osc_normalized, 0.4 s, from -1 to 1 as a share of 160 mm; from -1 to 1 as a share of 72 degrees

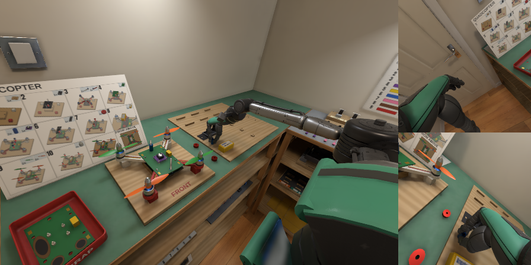R 480 -569 899, -1 0 -100, 100 -3 -1, 5, tips 14 34 125, 24 52 126, 6 56 125, -10 40 65, -21 39 59. L 432 286 1086, 1 0 -100, -100 1 -1, 96, tips 15 12 123, 21 -106 124, 4 -106 125, -13 -107 122, -28 -104 102. Base. Head -46 26. Camera 128 -66 1303, 56 -64 -52, -71 -70 10

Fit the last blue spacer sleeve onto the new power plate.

[-0.001, 0.003, 0.121, 0.000, 0.000, 0.000, 1.00, 0.006, 0.015, -0.005, -0.002, -0.007, -0.007, 0.000, -0.010, -0.006, 0.000, 0.000, -0.017, 0.005, 0.004, -0.014, 0.000, 0.000, 0.000, 0.000, 0.000, 0.000, -1.00, 0.000, 0.000, 0.000, 0.000, 0.000, 0.000, 0.000, 0.000, 0.000, 0.000, 0.000, 0.000, 0.000, 0.000, 0.000, 0.000, 0.000, 0.000, 0.000, 0.000]
